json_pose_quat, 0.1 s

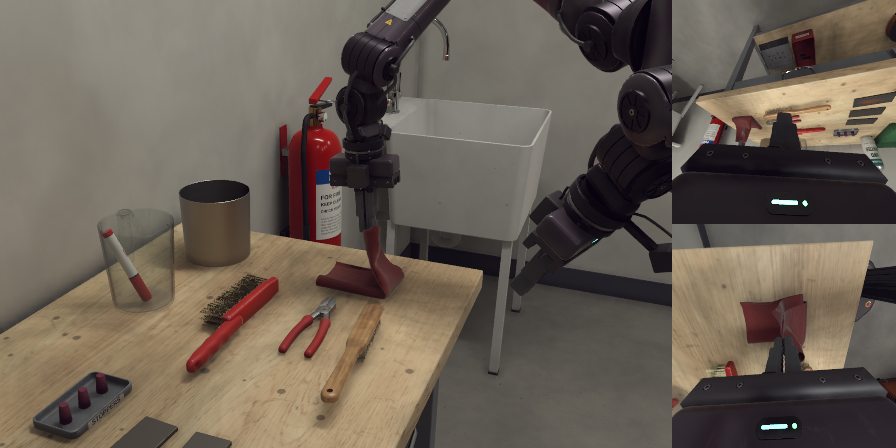R 361 -450 113, -4 9 -100, -73 68 9, 2. L 353 -33 195, 22 -48 -85, 91 42 0, 0. Camera 860 586 582, -36 -85 -38, -92 39 1
{"right": {"position": [0.361, -0.450, 0.113], "rotation": [0.000, -0.396, 0.917, 0.047], "gripper": 0.002}, "left": {"position": [0.353, -0.033, 0.195], "rotation": [0.232, 0.519, 0.809, -0.149], "gripper": 0.000}}

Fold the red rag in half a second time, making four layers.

{"right": {"position": [0.382, -0.472, 0.091], "rotation": [0.003, -0.396, 0.917, 0.047], "gripper": 0.000}}
